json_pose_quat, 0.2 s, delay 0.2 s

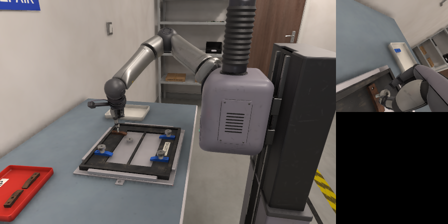R 457 -183 55, 0 0 -100, 32 -95 0, 4, tips 13 26 105, 14 49 106, 6 37 55, -9 34 49. Base. Camera 124 589 458, 15 -91 -40, -99 -16 0
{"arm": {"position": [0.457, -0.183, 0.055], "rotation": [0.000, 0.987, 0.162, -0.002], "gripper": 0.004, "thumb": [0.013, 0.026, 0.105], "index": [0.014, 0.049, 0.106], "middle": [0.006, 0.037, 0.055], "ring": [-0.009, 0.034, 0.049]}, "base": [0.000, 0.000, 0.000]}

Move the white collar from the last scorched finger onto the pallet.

{"arm": {"position": [0.460, -0.110, 0.046], "rotation": [-0.001, 0.999, 0.047, -0.001], "gripper": 0.000, "thumb": [0.014, 0.035, 0.102], "index": [0.015, 0.039, 0.103], "middle": [0.006, 0.038, 0.053], "ring": [-0.009, 0.035, 0.047]}}
